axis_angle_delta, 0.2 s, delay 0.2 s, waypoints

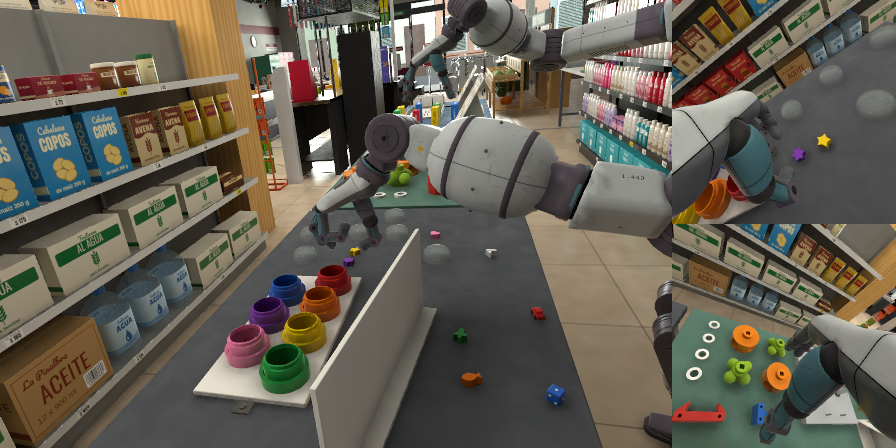R 763 58 272, 0 0 -100, 100 0 0, 119, tips 21 -14 152, 30 130 154, 6 130 155. L 665 682 44, 0 0 -100, -94 -34 0, 30, tips 24 -22 137, 25 -92 136, 8 -54 93. Base. Camera 179 1320 402, 58 -73 -35, -80 -58 -12

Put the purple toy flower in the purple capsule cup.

right position: 0.0 0.0 0.0; thumb: 0.0 0.0 0.0
left position: 0.0 0.0 -0.4; rotation: 0.97 -0.01 0.23 0.3; gripper: 2.7; thumb: 0.0 -0.2 -0.4; index: 0.0 0.3 -0.1; middle: 0.0 0.0 -0.1
base: 0.0 -0.1 0.0
